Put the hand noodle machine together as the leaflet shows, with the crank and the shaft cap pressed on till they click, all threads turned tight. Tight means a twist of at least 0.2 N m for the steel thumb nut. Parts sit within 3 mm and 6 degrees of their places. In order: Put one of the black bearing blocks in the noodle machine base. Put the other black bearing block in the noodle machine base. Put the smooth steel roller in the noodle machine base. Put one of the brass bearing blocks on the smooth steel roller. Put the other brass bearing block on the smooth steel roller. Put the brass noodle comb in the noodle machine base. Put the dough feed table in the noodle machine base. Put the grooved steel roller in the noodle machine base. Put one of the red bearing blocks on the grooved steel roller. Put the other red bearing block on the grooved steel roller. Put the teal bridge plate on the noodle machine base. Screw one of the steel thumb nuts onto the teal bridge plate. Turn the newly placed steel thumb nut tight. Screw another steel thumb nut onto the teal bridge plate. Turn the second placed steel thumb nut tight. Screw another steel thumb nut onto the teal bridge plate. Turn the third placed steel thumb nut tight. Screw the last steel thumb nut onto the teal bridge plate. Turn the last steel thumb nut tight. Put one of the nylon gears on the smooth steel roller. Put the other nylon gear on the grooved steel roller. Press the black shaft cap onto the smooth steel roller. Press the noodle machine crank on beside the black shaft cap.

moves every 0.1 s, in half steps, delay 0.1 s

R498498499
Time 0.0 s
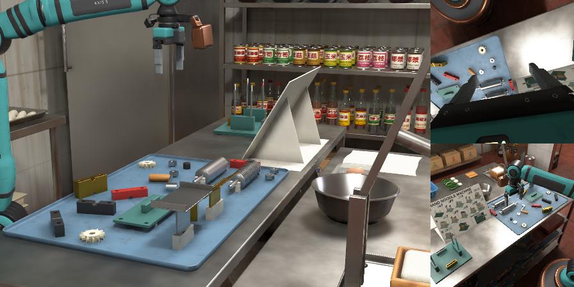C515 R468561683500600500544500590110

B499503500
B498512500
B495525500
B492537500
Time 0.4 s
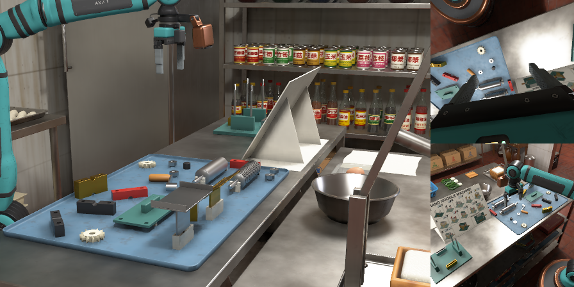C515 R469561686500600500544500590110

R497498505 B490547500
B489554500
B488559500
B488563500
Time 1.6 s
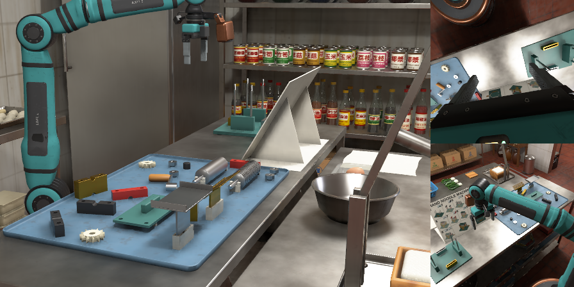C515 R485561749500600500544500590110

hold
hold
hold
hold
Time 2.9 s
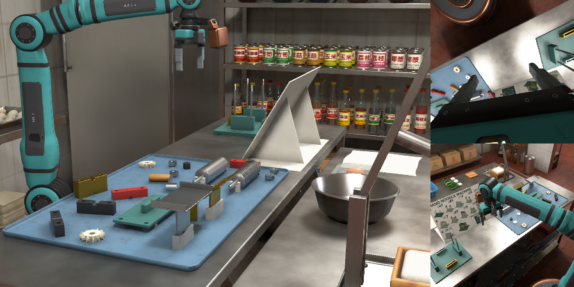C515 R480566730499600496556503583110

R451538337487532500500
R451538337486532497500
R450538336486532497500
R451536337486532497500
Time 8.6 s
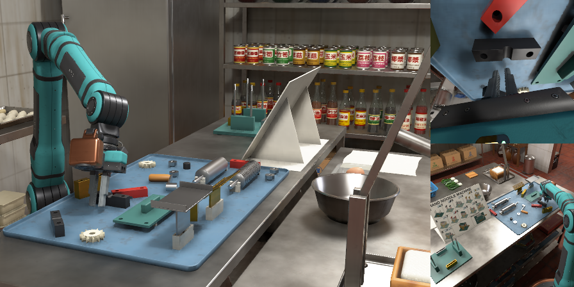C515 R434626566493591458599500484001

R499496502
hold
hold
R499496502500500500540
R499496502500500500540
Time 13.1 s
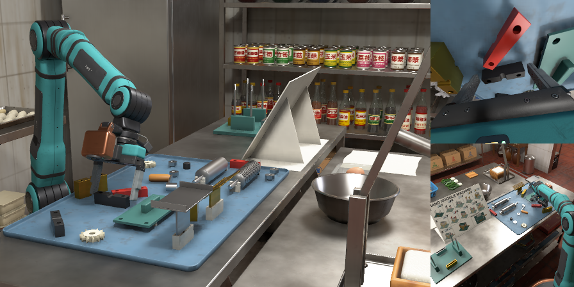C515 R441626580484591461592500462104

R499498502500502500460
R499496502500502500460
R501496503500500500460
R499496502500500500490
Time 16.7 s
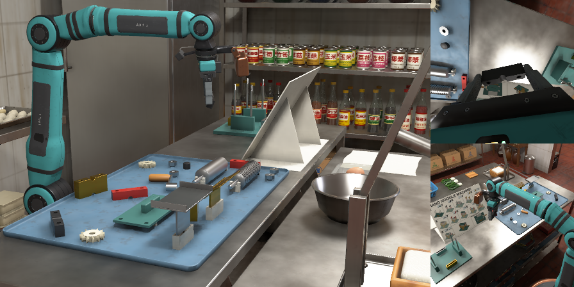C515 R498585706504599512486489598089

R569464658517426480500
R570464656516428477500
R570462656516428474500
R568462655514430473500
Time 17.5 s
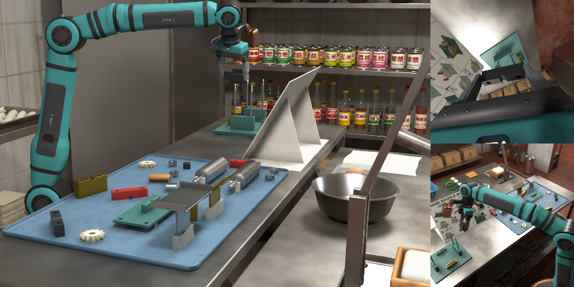C515 R521574756511594532417491555089

R542508596509458478500
R525530556505476487500
R508530524
R501518507502496496500
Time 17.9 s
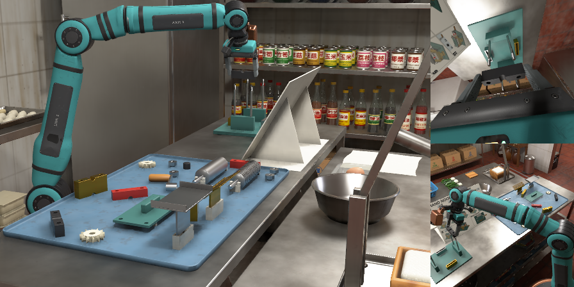C515 R528576772514591539406500534089

hold
hold
R498498499
hold
hold
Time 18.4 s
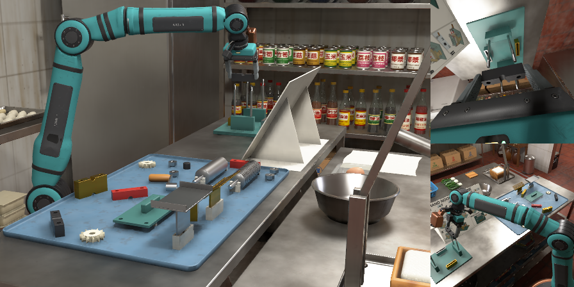C515 R528578772514591540406500533089

hold
R497496496
R496496495
hold
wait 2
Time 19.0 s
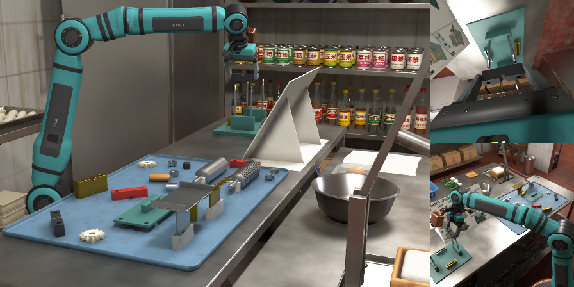C515 R528578772514591540406500533089

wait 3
R496502498
R496508498
R496514498
R496516498
R496516498
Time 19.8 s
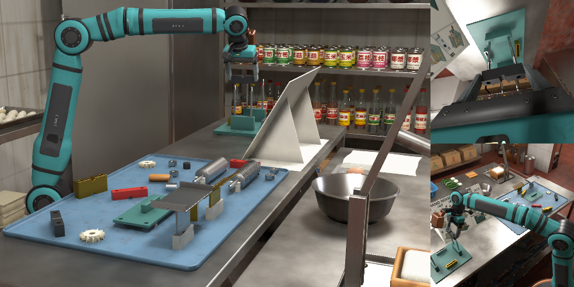C515 R528580772514591540406500533089

R496516498
hold
R496516498497500501500
hold
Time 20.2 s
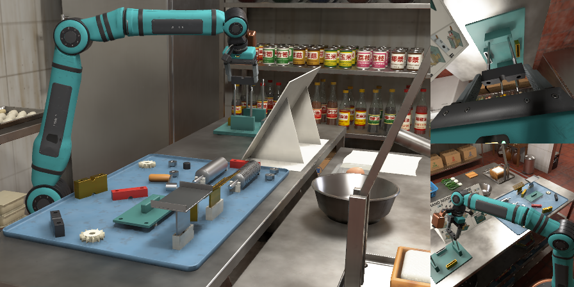C515 R528580771514590541406500533089

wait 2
R498506499
R498498499
R498490499
R498484499
R496482500
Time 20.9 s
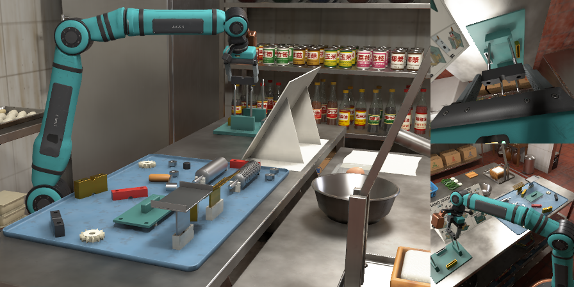C515 R528580771514591539406500533089

hold
hold
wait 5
R497502496
R497510496
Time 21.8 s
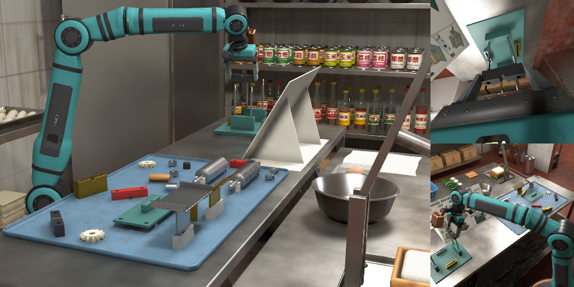C515 R527578771514591539406500533089

R497516496
R498518499
R498512499
R498508499
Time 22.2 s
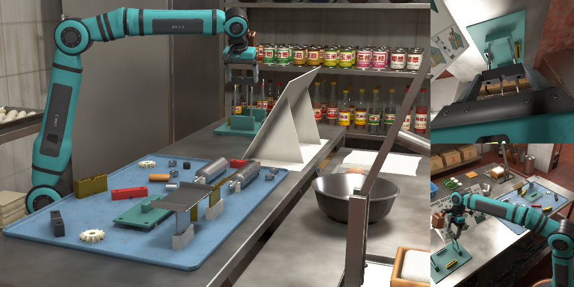C515 R528581771514591539406500533089

hold
hold
hold
R498514499
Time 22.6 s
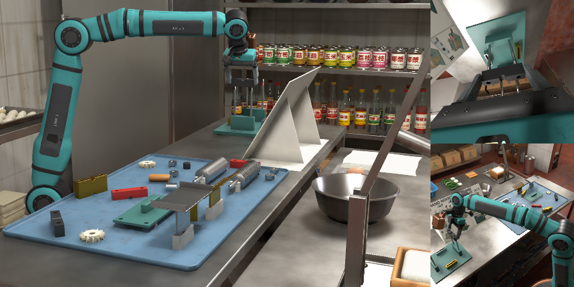C515 R528582771514591539406500533089

R498534499
R498558499
R498572499
R498584499
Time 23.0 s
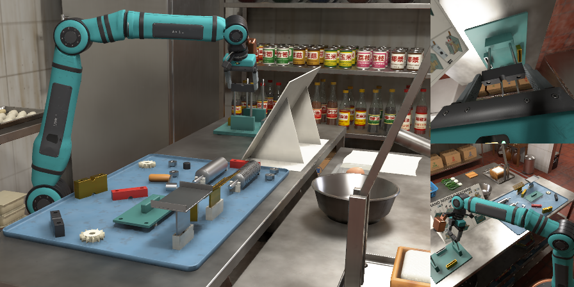C515 R528589771514591539406500533089

R498586499
R498582499
R498574499
R498560499
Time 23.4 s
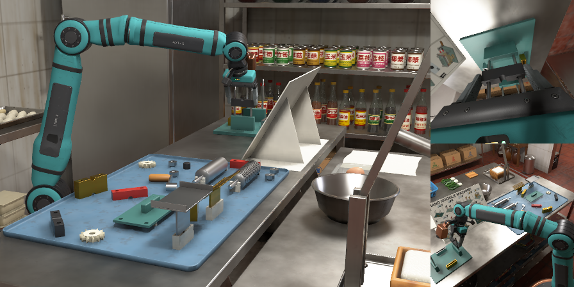C515 R528603771514591539406500533089

R498544499
R498524499
hold
R498502499
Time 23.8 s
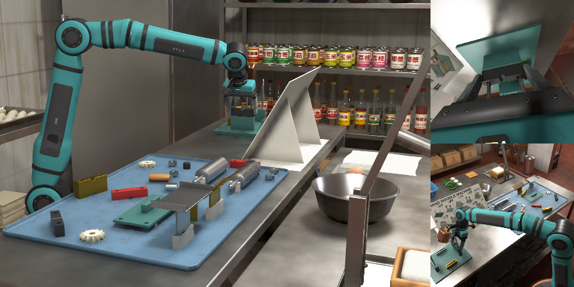C515 R528610771514591539406500533089

hold
hold
R498500499500500500510
R498500499500500500507
hold
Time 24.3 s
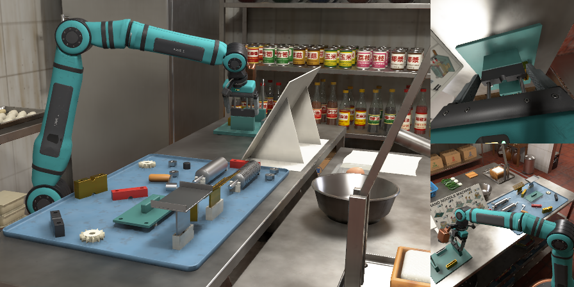C515 R528610771514591540406500533099

hold
hold
hold
R497474501
R496452495
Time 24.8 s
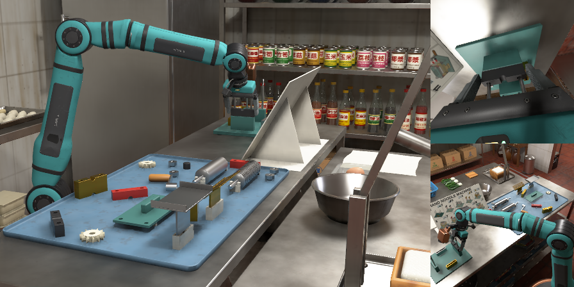C515 R528610771514591540406500533096

R483436468498502499500
R466436435498506499500
R448452396498510499500
R437474370499514502500
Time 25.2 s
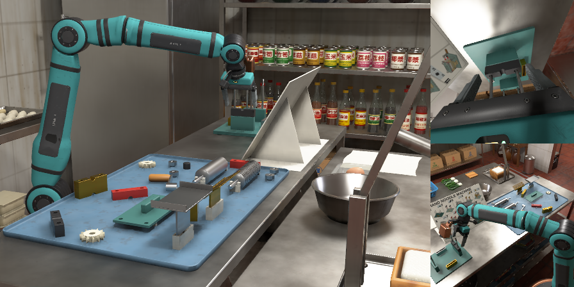C515 R525601765515591539406500535096

R429492355499516502500
R425500349499516502500
R424502346497516501500
R423504345497516501500
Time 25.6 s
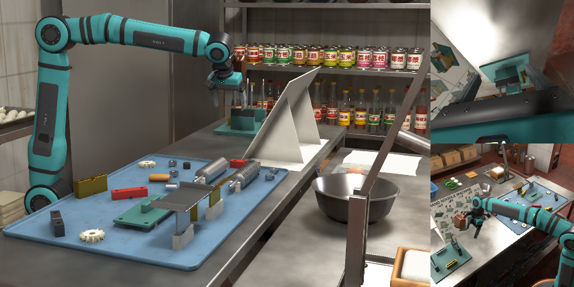C515 R514600742517591538410500543096

R423504345496516503500
R423504345496516503503
R423504345496516503500
R423504343497516501500
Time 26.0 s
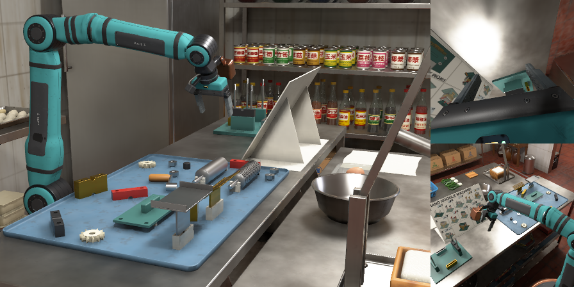C515 R502601717520591535414499551099

R423504345497518501500
R423504345497518501500
R424504346497516501500
R425504344497516501500
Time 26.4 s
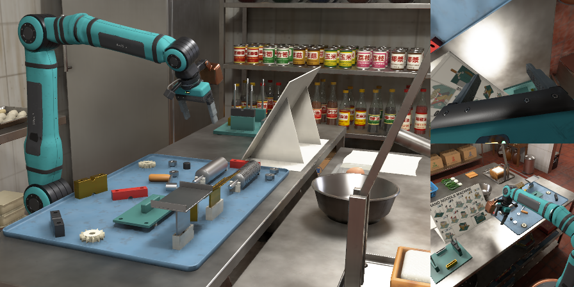C515 R490601692523592533419500559099

R425506344497516501500
R424504346497518501500
R424504346497516501500
R424504346497516501500
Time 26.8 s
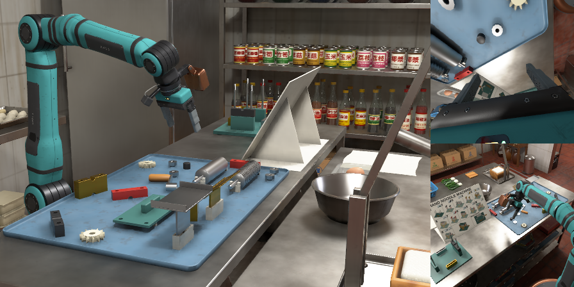C515 R478602667526592530425500566099

R424504346497516501500
R423504345497518501500
R423506345499518502500
R425504344499518502500
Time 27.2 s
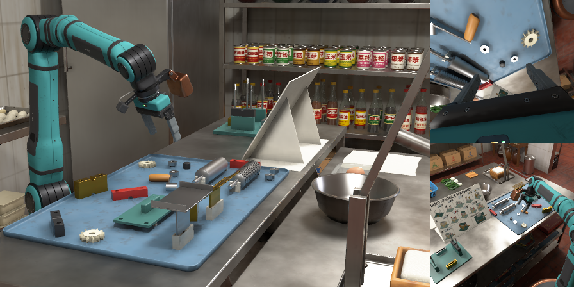C515 R466603642529592527431500572099

R425504344499516502500
R425504344497516501503
R424504346498516499500
R424504346498516499500
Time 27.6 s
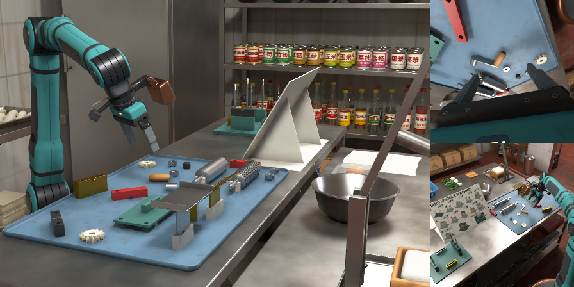C515 R455604617531592524438500578102

R426504347500516500500
R426504347500516500500
R426504347500518500500
R424504346498518499500
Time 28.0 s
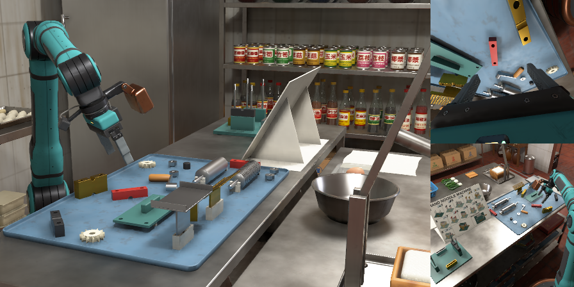C515 R443604592534591522445500584102

R424504346498516499500
R426504347501516498500
R426506347501516498500
R428506348501516498500
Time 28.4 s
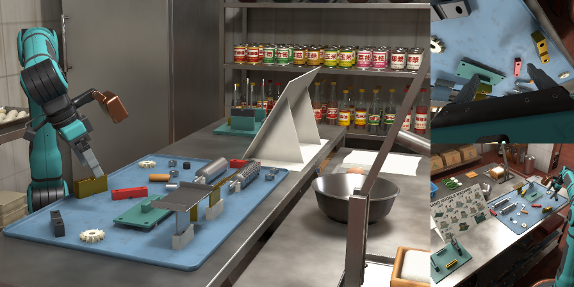C515 R431605567537591519453500588102

R430514358500516500500
R438524376500514500500
R456538414
R476546454
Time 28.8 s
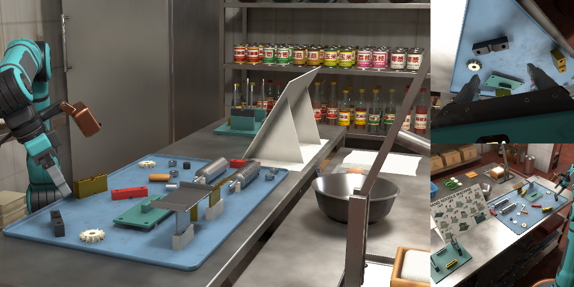C515 R420608544539591517461499592102

R490536484498502499500
R496518495
hold
hold
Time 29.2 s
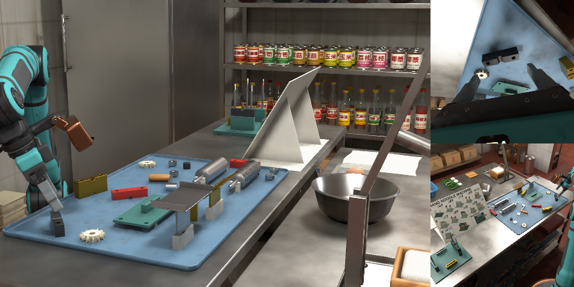C515 R418614540539591516462500593102

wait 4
R502496505
hold
R502496505
hold
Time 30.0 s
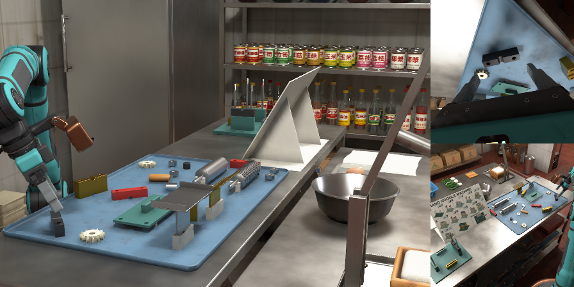C515 R418614540539591516462500593102

hold
R498512504
R498530504
R499548502
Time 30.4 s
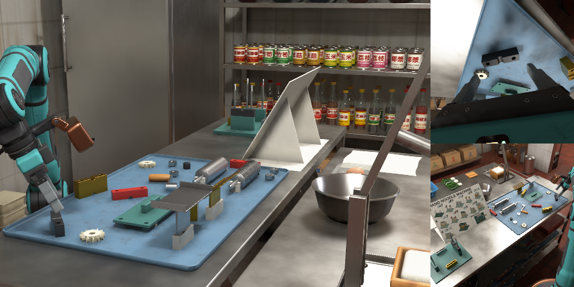C515 R418615541539591516462500593102

R499556502
R499552502
R498542504
R498526504
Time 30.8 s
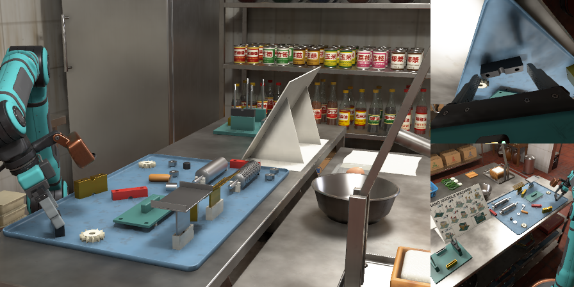C515 R418624540539591516462500593102

hold
hold
R499498502500500500460
R499496502500500500460
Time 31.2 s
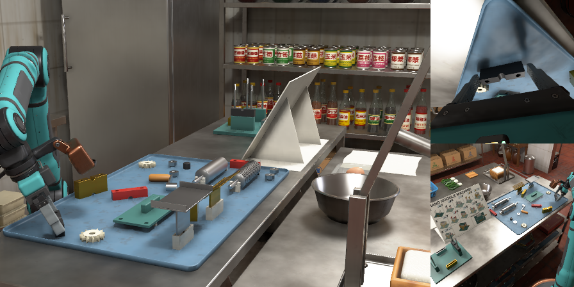C515 R418626541539591516462500593101

R499496502500500500460
R501496503500500500490
R501496503500500500490
R501496503500500500490
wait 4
R498474504
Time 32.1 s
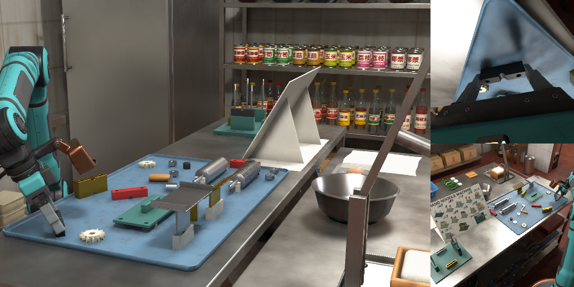C515 R419626540539591516462500593089

R502454510
R516436540500498500500
R533430576499494502500
R549438613497490501500
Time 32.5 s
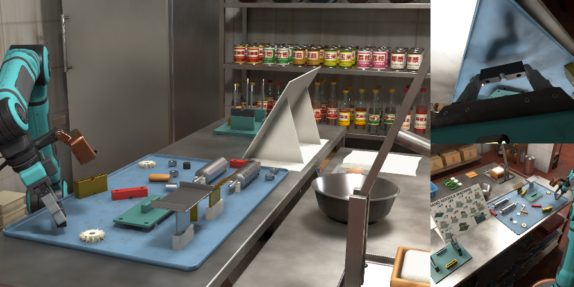C515 R420620543539591517462500592089

R562450638497488501500
R566460651499486502500
R568464655499486502500
R568466657499486502500
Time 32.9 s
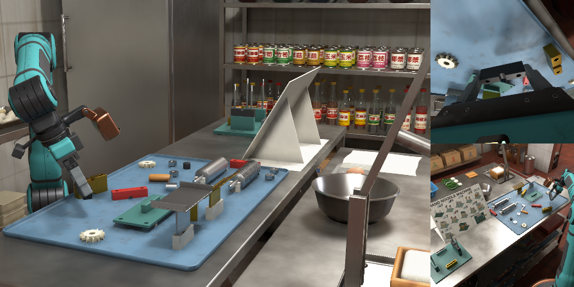C515 R430613565537591518456501590089

R569466658500486500500
R569466658500486500500
R569466658500486500500
R569468658502486501500
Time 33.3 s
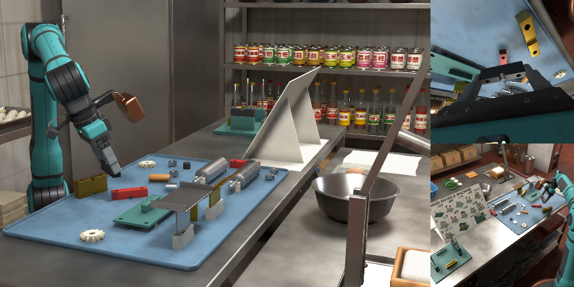C515 R441608590535592520449501586089

R569468658502486501500
R569466658502484501500
R569466658500484500500
R569466658500484500500
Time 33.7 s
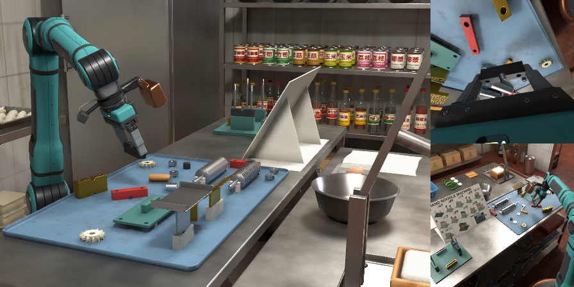C515 R452603615532592522442500582089

R569466658500486500500
R569466658501486498500
R569466658501486498500
R571466658503486499500
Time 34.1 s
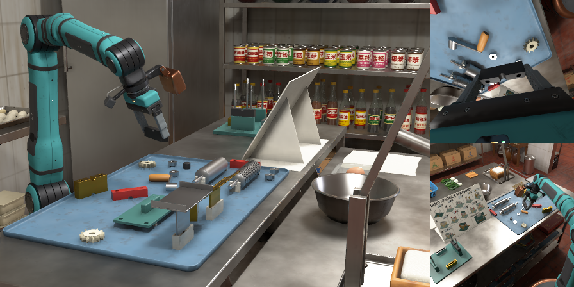C515 R464598640530592524436500577089

R571466658502486501500
R571466658502486501500
R569466658501486498500
R569466658501486498500
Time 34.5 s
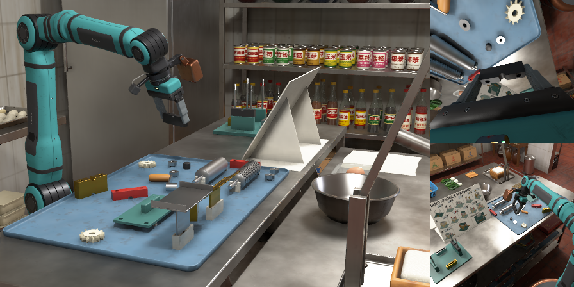C515 R475593665527593527430500571089

R569466658501486498500
R571466658503484499500
R571466658503484499500
R571468658503484499500
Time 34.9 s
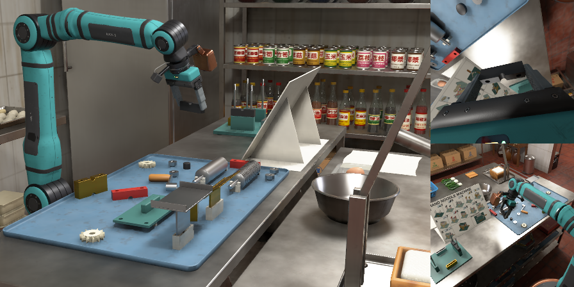C515 R486588690525593528424500565089

R570466656503486499500
R570466656503486499500
R570466656504486497500
R571466658504486497500
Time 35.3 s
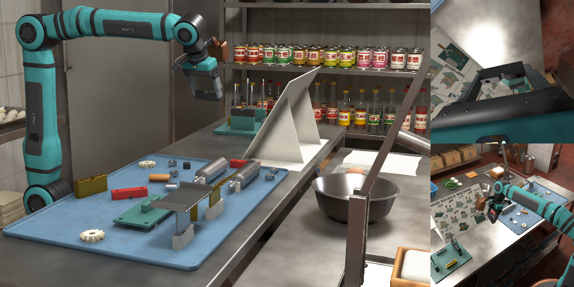C515 R498584715522593531419500559089

R571466658504486497500
R571466658503486499500
R571466658503486499500
R569468658503486499500
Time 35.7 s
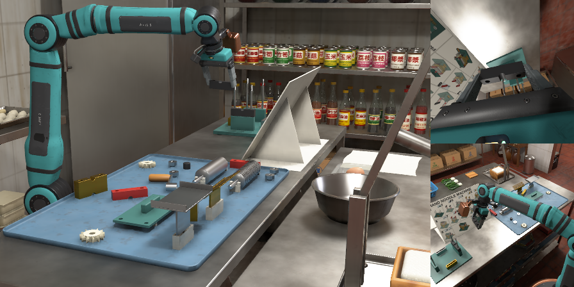C515 R509579741520592533415500553089

R570468656504486497500
R570468656505486498500
R570466656505486498500
R569466658504484497500
